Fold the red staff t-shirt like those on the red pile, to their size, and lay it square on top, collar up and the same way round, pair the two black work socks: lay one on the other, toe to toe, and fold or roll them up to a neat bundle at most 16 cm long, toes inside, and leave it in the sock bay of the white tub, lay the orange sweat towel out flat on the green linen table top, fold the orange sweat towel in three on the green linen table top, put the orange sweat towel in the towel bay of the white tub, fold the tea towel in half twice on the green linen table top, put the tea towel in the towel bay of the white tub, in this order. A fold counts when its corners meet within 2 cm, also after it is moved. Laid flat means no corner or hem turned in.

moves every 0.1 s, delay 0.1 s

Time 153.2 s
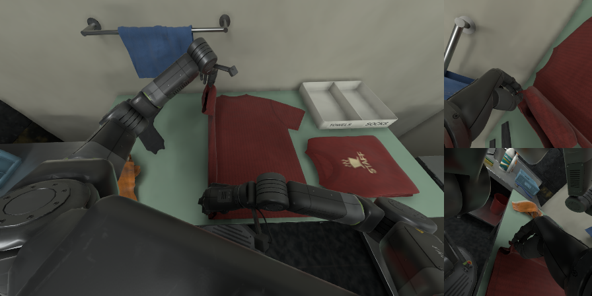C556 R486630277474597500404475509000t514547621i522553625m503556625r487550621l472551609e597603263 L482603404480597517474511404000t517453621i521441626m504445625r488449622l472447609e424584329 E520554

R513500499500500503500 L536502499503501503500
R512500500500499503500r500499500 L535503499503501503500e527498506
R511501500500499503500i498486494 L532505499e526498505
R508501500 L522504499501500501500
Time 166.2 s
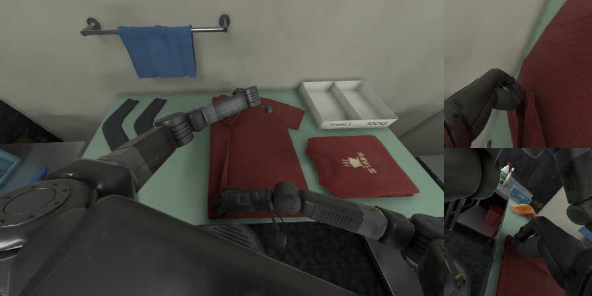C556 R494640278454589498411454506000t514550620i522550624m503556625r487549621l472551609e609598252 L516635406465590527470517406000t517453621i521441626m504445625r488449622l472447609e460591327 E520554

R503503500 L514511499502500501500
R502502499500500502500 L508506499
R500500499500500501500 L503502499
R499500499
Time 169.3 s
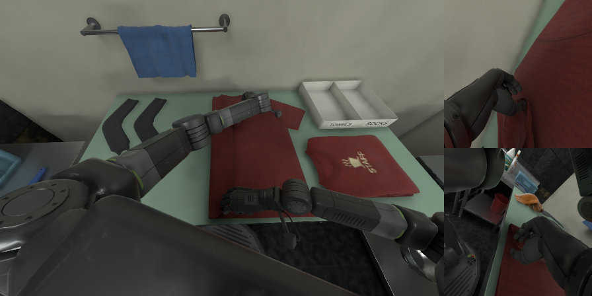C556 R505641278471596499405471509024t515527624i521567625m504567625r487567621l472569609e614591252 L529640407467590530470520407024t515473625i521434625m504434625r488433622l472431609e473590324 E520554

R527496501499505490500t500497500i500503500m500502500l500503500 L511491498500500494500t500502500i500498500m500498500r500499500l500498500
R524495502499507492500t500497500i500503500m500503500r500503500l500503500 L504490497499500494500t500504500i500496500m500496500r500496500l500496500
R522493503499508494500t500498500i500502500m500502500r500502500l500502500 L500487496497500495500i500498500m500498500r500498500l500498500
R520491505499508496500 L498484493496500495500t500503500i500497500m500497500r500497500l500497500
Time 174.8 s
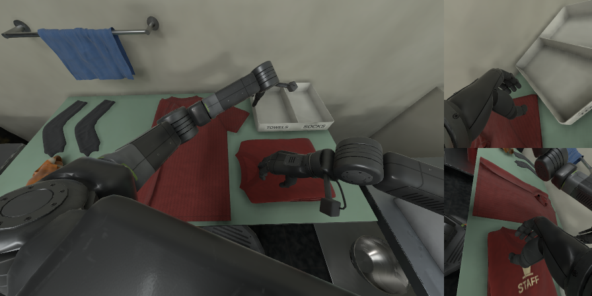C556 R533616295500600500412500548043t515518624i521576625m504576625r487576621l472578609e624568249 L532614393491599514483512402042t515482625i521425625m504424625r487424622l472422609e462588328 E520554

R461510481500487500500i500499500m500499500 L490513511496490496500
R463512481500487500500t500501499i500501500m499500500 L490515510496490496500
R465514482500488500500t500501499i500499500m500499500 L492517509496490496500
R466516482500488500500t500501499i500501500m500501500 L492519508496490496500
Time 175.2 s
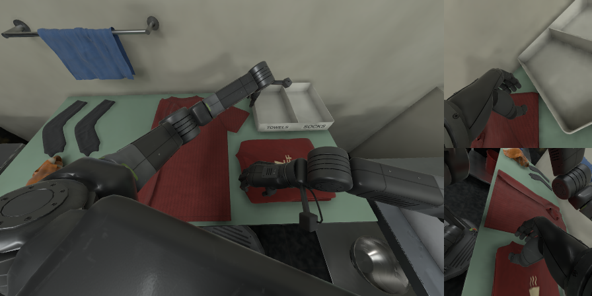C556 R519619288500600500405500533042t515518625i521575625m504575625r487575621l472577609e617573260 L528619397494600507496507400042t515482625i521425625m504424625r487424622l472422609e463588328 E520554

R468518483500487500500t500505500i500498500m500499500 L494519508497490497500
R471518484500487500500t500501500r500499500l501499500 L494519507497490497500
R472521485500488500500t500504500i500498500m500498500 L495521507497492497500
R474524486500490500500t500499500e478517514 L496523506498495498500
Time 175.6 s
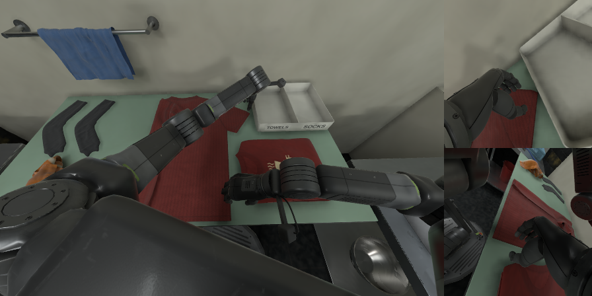C556 R507626282501600500401501516038t515522624i521574625m504575625r487575621l472577609e608580269 L526627400498600502510502400042t515482625i521424625m504424625r487424622l472422609e466589326 E520554

R476527487500491501500l500499500e479518510 L496525505
R480527488500492501500 L497524503
R486522491501494500500 L498519501
R492515495501496500500 L500512500
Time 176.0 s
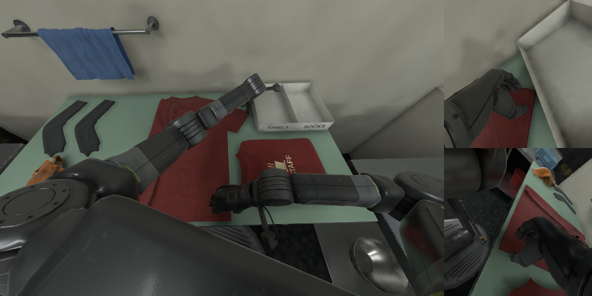C556 R498636277500600500400500503038t515521624i521573625m504573625r487574621l473576609e600587273 L525637402500600500514500401042t515482625i521424625m504424625r487424622l472422609e469590325 E520554

R496510497 L500509500
R498510498 L500509500
R500509499 L499508499
R500507499 L500506499
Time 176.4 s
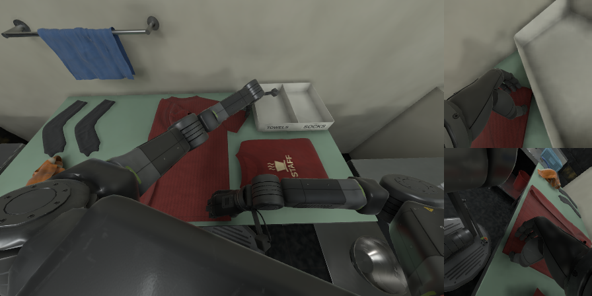C556 R496642276500600500400500500038t515521624i521573625m504573625r487574621l473576609e597591273 L525642403500600500514500401042t515482625i521424625m504424625r487424622l472422609e470591324 E520554

R500505500 L500504499
R500503499 L499503499
R500502499 L499502499
Lt501500500
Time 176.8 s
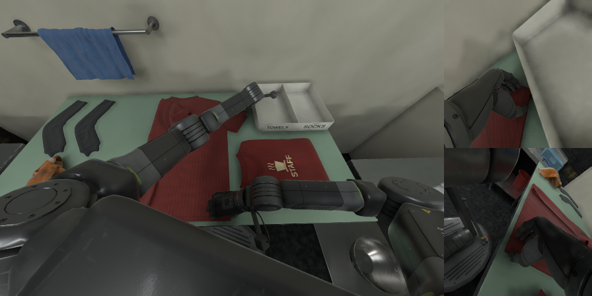C556 R496644276500600500400500500037t515521624i521573625m504573625r487574621l473576609e597592272 L525644403500600500514500401043t514482624i521425625m504424625r487424622l472422609e470592324 E520554

Lm500499500
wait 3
R499501500r500495500l500496500 Lt501497500i500501500r500504500l500504500
R498501500t501510499i500496500m500498500r500494500l500495500 Lt501488498i499506499m500502500r500506500l500506500
R497501499t502521495i500490498m500495499 Lt502478495i499511498m500505499
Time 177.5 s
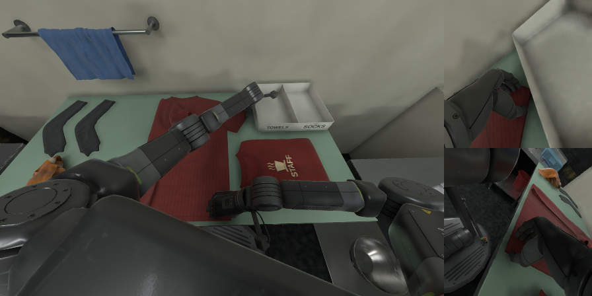C556 R496644276500600500400500500037t515521624i521573625m504573625r487573621l472575609e597592272 L525644403500600500514500401043t515482624i521425625m504424625r487425622l472422609e470591324 E520554

R497501499t503529491i499485497m500492498r500497500l500497500 Lt503471491i499515497m500509498r500503500l500503500
R497501499t502522492i499486496m500492498r500496500l500496500 Lt502478492i500512497m500509498r500503500l500503500
R498500499i500490498m501493499r500495500l500495500 Lt501487496i500509498m500508499r500505500l500505500
R497499499t500505499i500494499m501494500r500495500l500495500 Li500506499m500507500r500506500l500506500
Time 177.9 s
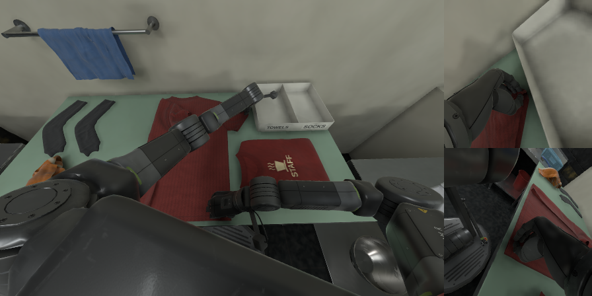C556 R495645276500600500400500500000t517548617i520559622m504565623r487567621l472569609e596592273 L525645403500600500514500401004t517454617i520440622m504432623r488430622l472428609e470592323 E520554

R497499499t500501501i500495499m500496500r500495500l500495500 Lt500494499i500507499m500506500r500505500l500505500
R497499499t498482507i500505502m499501502r500499500l500499500 L500499499t500493498i500509498m500506500r500505500l500505500
R497500499t498488506i500504502m500503502r500497500l500497500 Lt500492497i500510497m500505499r500504500l501504500
R497500499t498488505i500505502m500502502r500499500l500499500 Lt501491497i500511497m500504499r500504500l501504500
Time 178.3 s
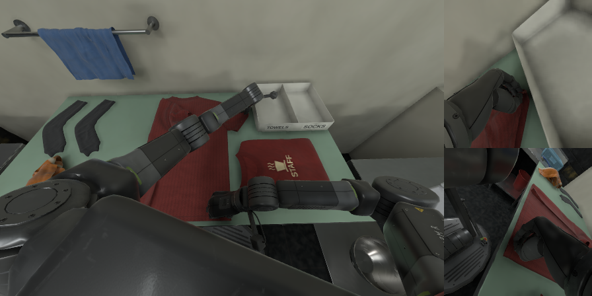C556 R494645276500600500400500500000t517545619i521558623m504560623r487561622l472564609e595593273 L525645403500600500514500401000t517453618i521440624m504439623r488437622l472435609e470592324 E520554

R497500499t500499501i500503501m500501501r500497500l500497500 Lr500503500l500503500
R497500499t501511496i500496499m500497499r500497500l500497500 Lt501489495i499512496m500504499r500503500l500503500
R497501500t502522491i500490497m500495498 Lt501488495i499514496r500503500l500503500
R497501500t503523489i500489496m500494498 Lm500504499
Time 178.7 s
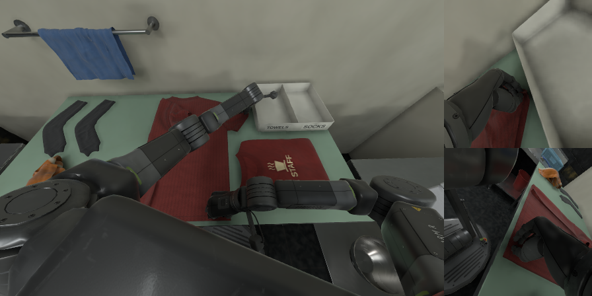C556 R493644276500600500400500500006t516539623i520560624m504560624r487559622l472561609e594593274 L525645403500600500514500401000t517453619i521440624m504442623r488442622l472440609e470592324 E520554

R497500499t502515493i500491497 Lt501487494i499514495
Rm500497499r500499500l500499500 Lt501485493i499515494m501505499r500502500l500502500
Rt499487506i500504502m500503503
Ri500500502m500501503 Lt501486494
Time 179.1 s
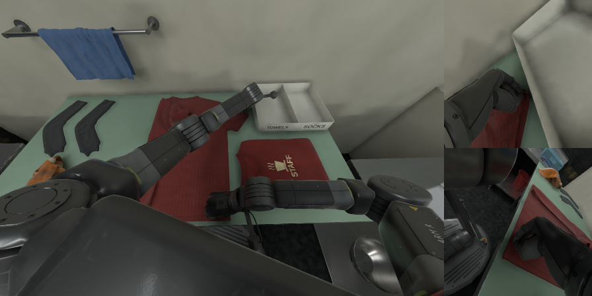C556 R492645276500600500400500500000t515550619i521557624m504555623r487557622l472559609e593594275 L525644403500600500514500401000t517453620i520441625m504443623r487444622l472442609e470592324 E520554

Rt500494504m500499502r500495500l501495500 Lt501485493i500516494r500501500l500501500
Rt500501501i500498501m500497501l501494500 Lm500505498
Rt500503501i500497501m500496501r500495500l500494500 Lr500501500
Rt500504500i500496500m500495500r500495500l500494500
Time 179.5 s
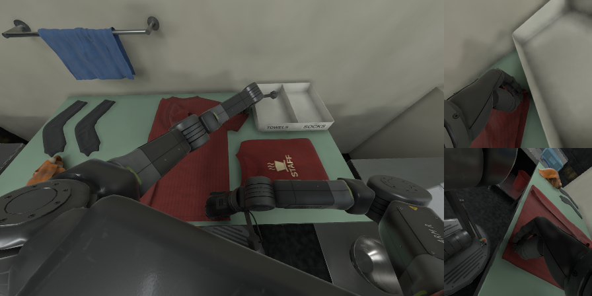C556 R492644276500600500400500500000t515541624i521555625m504555625r487554622l472556610e593594275 L525644403500600500514500401000t517453620i521440625m505444624r488446622l472444609e470592324 E520554

Rt500505500i500495500m500494500r500495500 Lt501484493
Rt500506500i500494499m500494500 Ll500501500
Ri500495499m500498499
Rt502517494i499490496m501493497 Lt501484492i498517494m500506498r500501500
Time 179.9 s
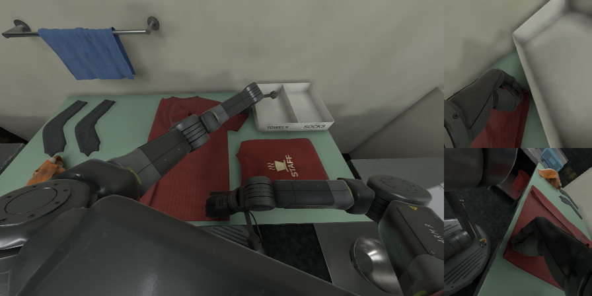C556 R491644276500600501400500500000t514542626i521552626m504550626r487547622l472549610e593594275 L525644403500600500514500401000t518452620i522440625m504444624r488446622l472444609e470592324 E520554

Rt504529487i498484493m501491495
Rt505534484i497482492m501490496 Ll500501500
Rt505532485 Li499518493r500501500
Rm500491495 Lt501483491
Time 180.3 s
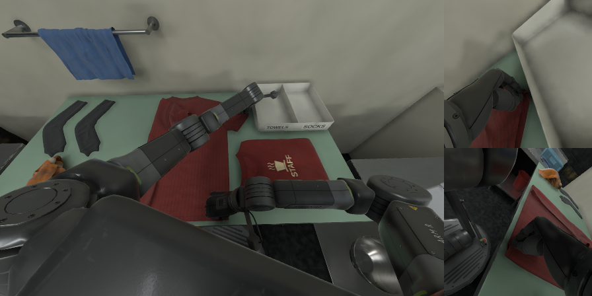C556 R492644276500600500400500500000t514546624i521551626m505547625r487547622l472549610e593594275 L525644403500600500514500401000t517453620i520440626m504444624r488447622l472445609e470592324 E520554

hold
Rt504530485
hold
hold
R500497500t504524488i495485493m502495497r500501500l500501500
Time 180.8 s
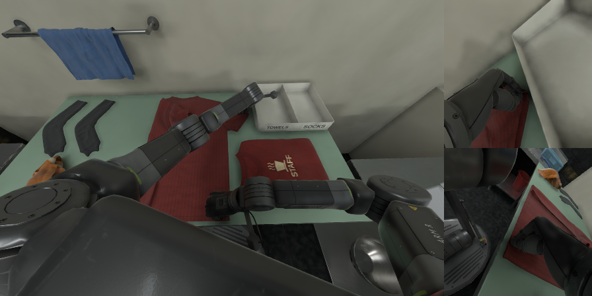C556 R492644276500600500400500500000t514550624i524549625m503545625r487547622l472549610e593594275 L525644403500600500514500401000t517453620i520440626m504444624r488448622l472446609e470592324 E520554

R500495500t503513494i496490495m502498498
R500495500t501494500i497502499m501506500r500507500l500506500
R501497499500500501500t501494501i497501500m500502500r500502500l500502500
R501498499t501488501i499504500m500506500r500506500l500505500
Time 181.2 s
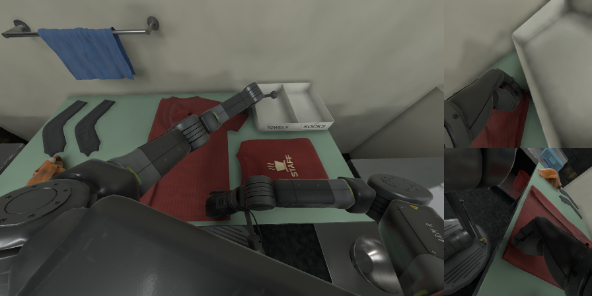C556 R492643276500600500400500500000t514550622i522551625m504549624r487551622l472552610e593593275 L525644403500600500514500401000t517453620i520440626m504444624r488448622l472446609e470592324 E520554

R501499500500500501500t501490502m500505501r500503500l500504500
R501499500500500501500t501485503i500507500m500511502r500508500l500508500
R501499500500500501500t501488503i500504501m500507502r500503500l500503500
Rt500482503i500508501m499511502r500507500l500506500
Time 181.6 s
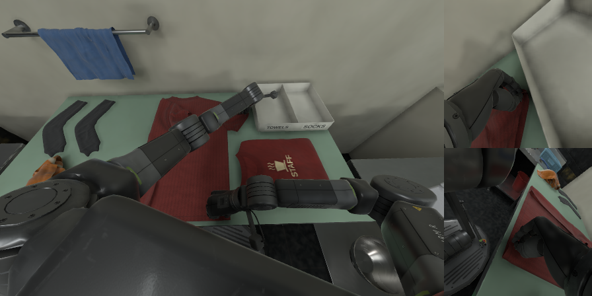C556 R492643276499600500400499500000t514549621i522554625m504551623r487555622l472557610e594593274 L525644403500600500514500401000t517453620i520440626m504445624r488448622l472446609e470592324 E520554

R500499499500500501500t500494500i499502500m500503500r500502500l500502500
R501499500500500502500t500492500i499506500m500507500r500506500l500507500
Rt500498500i500502500m500502500r500502500l500503500
R501499500t500494501i500506500m500506500r500507500l500507500
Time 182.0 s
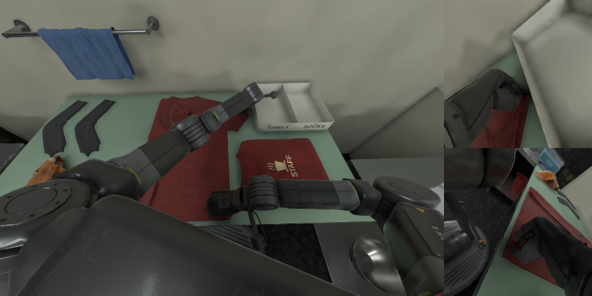C556 R493643276497600500400497500016t515531624i521562626m504562625r487562622l472564610e595593273 L525644403500600500514500401000t517453620i520440626m504445624r488448622l472446609e470592324 E520554

R501499500500500501500t500498501i500502500m501502500r500503500l500502500
Rt501493500i499507500m501507500r500507500l500507500
R501500500t501491500i500510500m500510500r500509500l500510500
R500502499
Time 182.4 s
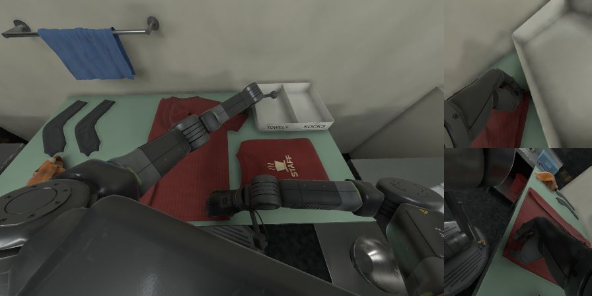C556 R493643276496600500400496500024t515527625i521566626m504566625r487567622l472568610e597593273 L525644403500600500514500401000t517453620i520440626m504445624r488448622l472446609e470592324 E520554

R500504499t500495500
R500505499m500501500
R500505499
hold
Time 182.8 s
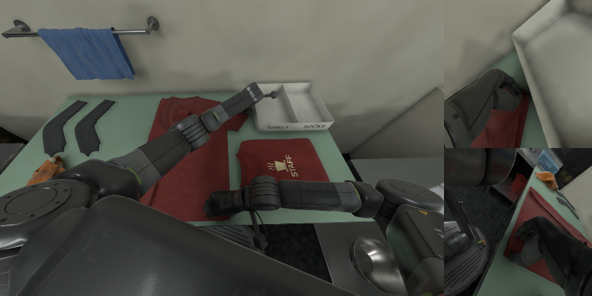C556 R493644276495600500400495500040t515520625i521575626m504575625r487575622l472577610e597593272 L525644403500600500514500401000t517453620i520440626m504445624r488448622l472446609e470592324 E520554

hold
R499503500t500501500i500498500m500498500r500498500l500499500
R498503500t500506499i500495499r500493500l500493500
R497503500500500501500t501516497i499490498m500496499
Rt502527493i499486497m500493498
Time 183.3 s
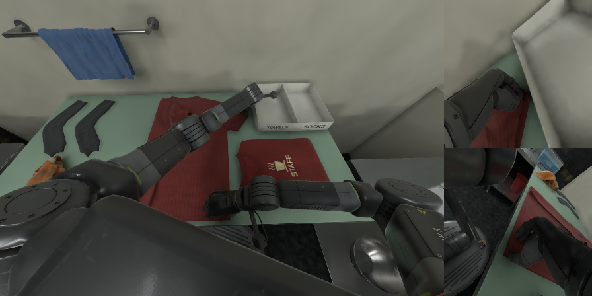C556 R493644276496600500400496500037t515521624i521571625m504573625r487570622l472573610e596593272 L525644403500600500514500401000t517453620i520440626m504444624r488448622l472446609e470592324 E520554

R497502499t503528491i499486496m500492497r500498500l501497500
R497501499t502519493i500489497m500492498r500496500l501496500
R497500499t501510497i500492498m500494499r500495500l500495500
Rm500495500r500495500l500495500
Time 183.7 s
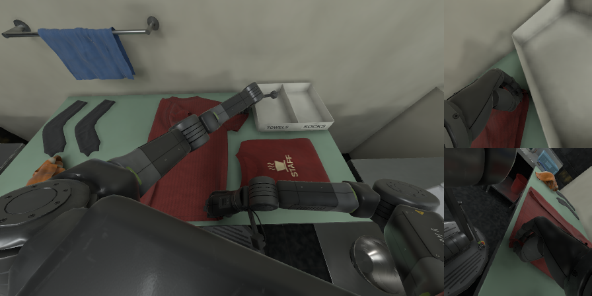C556 R492645276495600500400495500002t517545618i521560623m504564623r487566622l473568610e596594272 L525644403500600500514500401000t517453620i520440626m504445624r488448622l472446609e470592324 E520554

R498500499t501510497i500490498m500495500r500496500l500496499
R497500499t501510496i500489497r500496500l500496499
Rt501512495i500488496m501495499r500496500l500496500
R497501499i499487496m501495499
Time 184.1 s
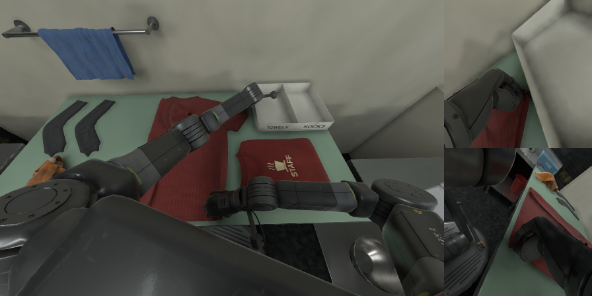C556 R491645276495600500400495500001t517545619i521560624m504561624r487560622l472562609e595594272 L525644403500600500514500401000t517453620i520440626m504445624r488448622l472446609e470592324 E520554

R497501499t501513494m500494498l500498500
R497501499t501514494i499486495m500494498r501498500l500498500
R497501500t501515493m500494498r500498500l500498500
R497501500t501516493i500486495r500498500
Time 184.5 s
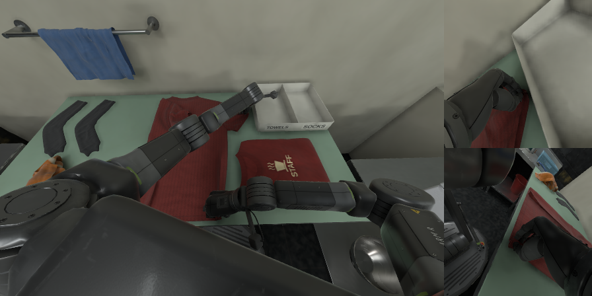C556 R490645276495600500400495500000t517545620i521560625m504560624r487558622l472559609e594595273 L525644403500600500514500401000t517453620i520440626m504445624r488448622l472446609e470592324 E520554

Rr500498500
Ri499485495m500494498l500499500
Rt501516493
Ri499484494m501493497r500498499l500499500
Rt501517492l500499500
Rt501518492
Rm500493497
Rr500499500
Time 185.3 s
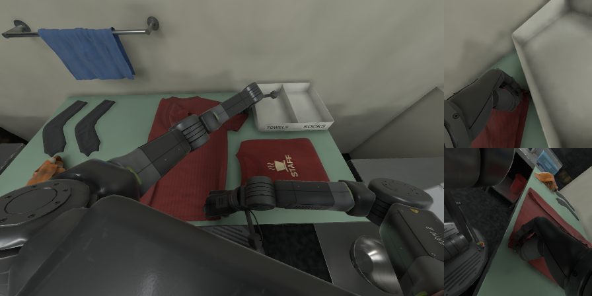C556 R490644276495600500400495500000t517545621i521560625m504559625r487555621l472557609e594595273 L525644403500600500514500401000t517452620i520440626m504444624r488448622l472446609e470592324 E520554

Ri499483494l500499500
hold
Rr500499500
Rt501519491m500492497r500498500
hold
Rl501499500
Ri498482493 L497500499
R498501499 L495498499
R497500499500500499500 L491494499i500519493
R495498499500500498500t502520491i500482493m501492497 L486488500500499499500
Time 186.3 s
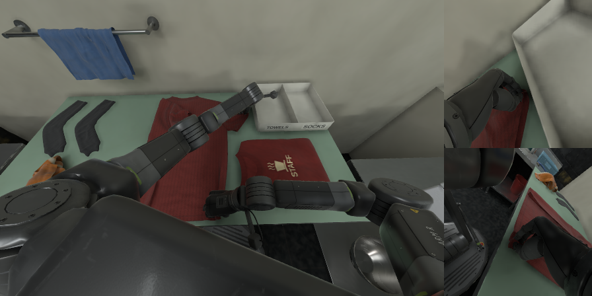C556 R490644276494600500400494500000t516545621i520559626m503558625r487554622l473555609e594595273 L525644403500600500514500401000t516452620i520440626m504445624r488448622l472446609e469592324 E520554

R494496499500500498500 L482483500m501506497
R493494499500500498500r500498500l500499500 L480480499500500499500t502482491l500501500
R493493500500500498500t502520490i500481492m501491496 L479479499500501499500e474501506
R493492499500500498500 L479479499e474499506
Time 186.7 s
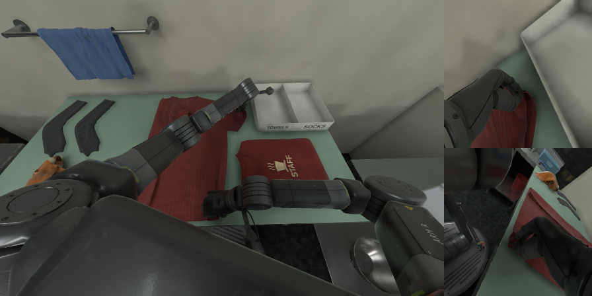C556 R489644276497600500400497500000t517545621i520560626m504558625r487553622l473555609e591595275 L520640403501600500515500401000t517453620i520440626m504445624r488448622l472446609e462594325 E520554

R494493499501500498500 L478480499500500499500
R494492499501500498500 L479480499
R494493499500500498500 L478481499500500498500
R493493499 L478481499
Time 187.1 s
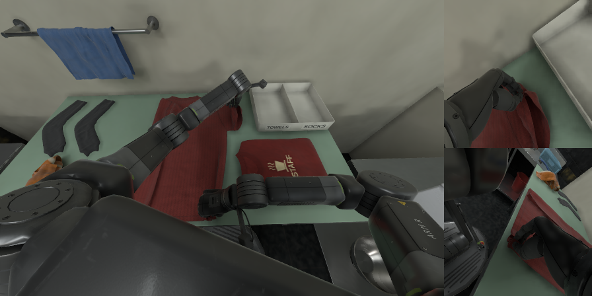C556 R486641276500600500400500500000t517545622i521560626m505558625r487552622l473554609e588594278 L511631402503600500514500401000t517453621i520440626m505445624r488448622l472447609e453594327 E520554

R493494499500500498500 L478481499500500499500
R493494499 L479481499500500499500
R494494499501500498500 L479481499500500499500
R494494499500500498500 L478481499500500498500
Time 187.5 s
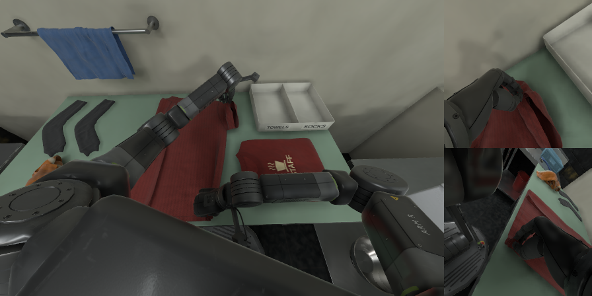C556 R483638276502600500400502500000t517545622i521560626m505558625r487552622l473554609e584593281 L503624402504600501514500401000t517453621i520440626m505445624r488448622l472447609e445593327 E520554

R493493499500500498500 L478480498
R493493499500500498500 L477479498500500498500
R493493499500500498500 L478478498
R494494498500500497500 L478478499500500498500
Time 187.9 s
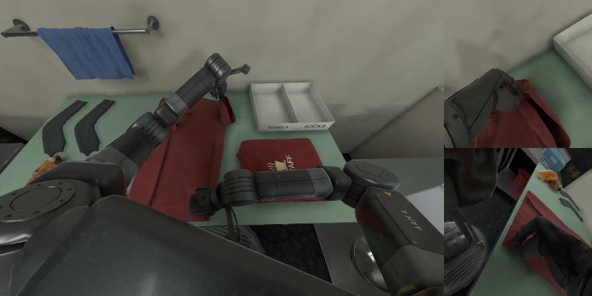C556 R481636276504600500400504500000t517545622i521560626m505558625r487552622l473554609e580592283 L495618402506600501514500401000t517453621i520440626m505445624r488448622l472447609e437592327 E520554

R494493498500500497500 L478477499
R493493498501500497500 L477478499500500498500
R493493499 L477480498
R493494499501500498500 L477483498499500498500
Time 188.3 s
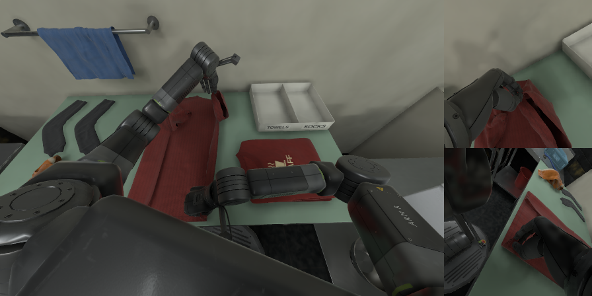C556 R478634276508600500400508500000t517545622i521560626m505558625r487552622l473554609e576590286 L485609402509600501514500401000t517453621i520440626m505445624r488448622l472447609e430590327 E520554

R493494499500500497500 L477487498e480494497
R493495498500500497500 L476490499500500498500
R492496498500500497500 L475495498
R493498498 L474501498500499498500
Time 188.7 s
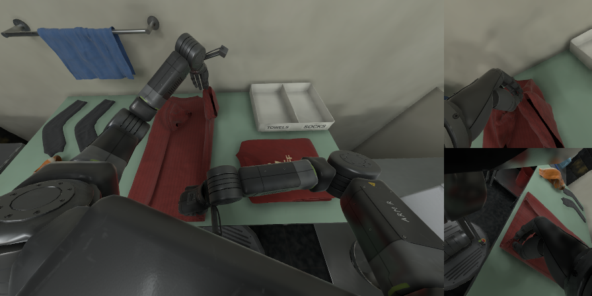C556 R476632276512599501401512500000t517545622i521560626m505558625r487552622l473554609e571589289 L476604402512599500514499401000t517453621i520440626m505445624r488448622l472447609e423588326 E520554

R493499499500500498500e487506500 L475506498500500498500
R493501499500500498500e487511497 L475509498500500497500
R492503498500500498500e486513496 L476510498
R493504498501500498500e486511497 L476511498500500498500
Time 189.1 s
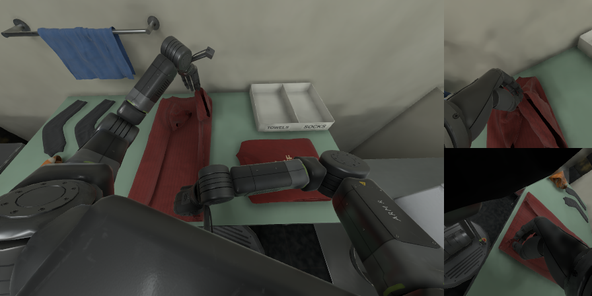C556 R473632276515599500401515500000t517545622i521560626m505558625r487552622l473554609e566590289 L466606402515599500514498401000t517453621i520440626m505445624r488448622l472447609e415590322 E520554

R493504499501500497500e486511497 L477512498500500498500
R494504499500500497500e486510497 L477512498500500498500
R493503498500500497500e485510496 L477513498501500498500
R493504498500500497500e486510496 L478515498501500498500
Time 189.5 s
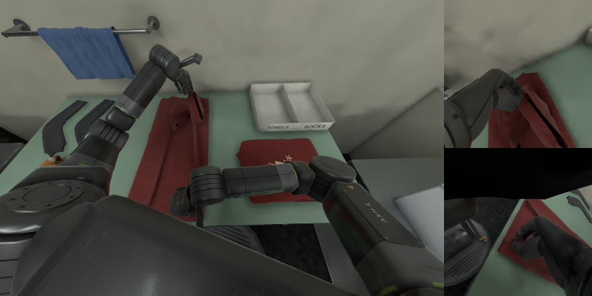C556 R470634276518598501402518500000t517545622i521560626m505558625r487552622l473554609e561594288 L457611401517598500514498401000t517453621i520440626m505445624r488448622l472447609e408591318 E520554

R493504499501500497500e486510495 L478516497
R494505499501500497500e486510495 L478516497500500498500
R494505499500500497500e486510495 L479517498
R494505499500500497500e486509495 L480518498500499498500
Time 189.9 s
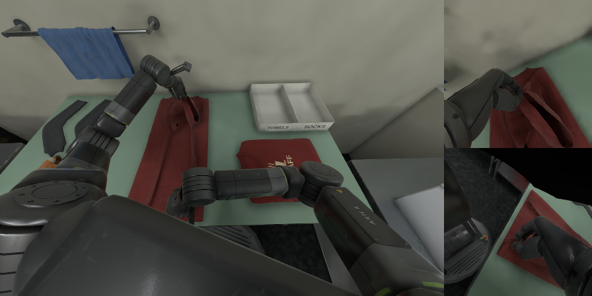C556 R468636276522597501403522500000t517545622i521560626m505558625r487552622l473554609e556598286 L449618401520598501514498401000t517453621i520440626m505445624r488448622l472447609e401593312 E520554

R493505499500500498500e486509494 L480520498500500498500
R494505499501500498500e487509494 L480520498500500498500
R494505498501500497500e486509494 L481522498500500498500
R495505499500500497500e486508494 L483522498500500498500
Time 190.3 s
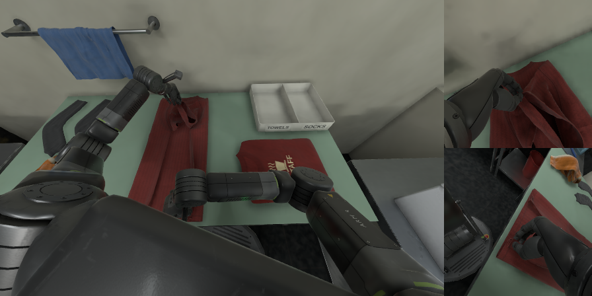C556 R465638276526597501403526500000t517545622i521560626m505558625r487552622l473554609e552602284 L441626401522597501514498401000t517453621i520440626m505445624r488448622l472447609e397594307 E520554

R495505499500500497500e487508493 L483523499500500498500
R495506499e488508493 L484522499
R496505499500500498500e490506494 L488519499500499499500
R498503499e492503497 L492513498
